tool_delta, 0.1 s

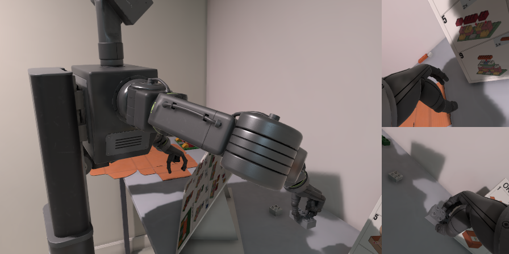R 299 440 687, -1 100 0, 92 1 40, 27, tips 13 18 104, 20 58 105, 6 58 105, -8 33 49, -18 34 44. L -62 501 1125, 0 100 0, -87 0 -50, 49, tips 13 -8 104, 20 -70 106, 5 -70 105, -8 -34 55, -18 -33 50. Base. Camera 570, 0 27 96, 100 0 0

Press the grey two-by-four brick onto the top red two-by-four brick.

R507542447499500497486t501515496i499493498m500493497r500500500l500501499 L500500500500500500501t500500500i499500500m500500500l500500500 B500500500
